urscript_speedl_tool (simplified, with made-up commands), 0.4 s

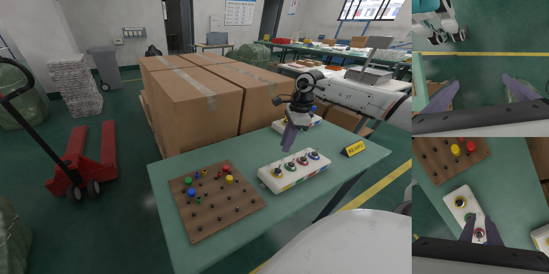R 319 411 499, 0 100 1, 18 -1 98, 27. L -479 247 0, 0 100 0, -82 0 -58, 128. Base. Camera 528, 0 59 81, 100 0 0

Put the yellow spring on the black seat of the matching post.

right: speedl(in_tool([0.219, -0.075, 0.037, 0.00, 0.00, 0.00]), a=5)
right: rq_move(202)
left: speedl(in_tool([0.000, 0.000, 0.000, 0.00, 0.00, 0.00]), a=5)
left: rq_move(0)
set_base([0.000, 0.000, 0.000])
